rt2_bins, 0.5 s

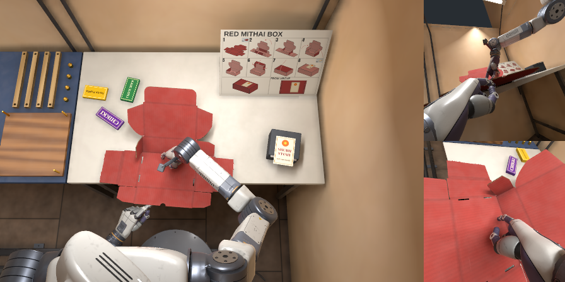R 430 -60 832, -41 -13 -90, 68 61 -40, 0, tips 33 78 95, 31 130 108, 5 40 64, -10 37 58, -22 38 54. L 269 58 765, 51 -66 -56, -62 17 -77, 0, tips 32 -78 95, 29 -108 122, 6 -40 64, -10 -38 59, -22 -38 55. Base. Camera 131 -194 2188, 29 0 -96, 0 -100 0

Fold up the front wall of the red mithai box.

0 128 128 128 128 128 128 255 128 128 128 127 116 133 128 128 128 128 128 128 128 128 128 162 133 160 166 124 120 255 128 128 128 128 127 128 128 128 128 128 128 128 128 128 128 128 128 128
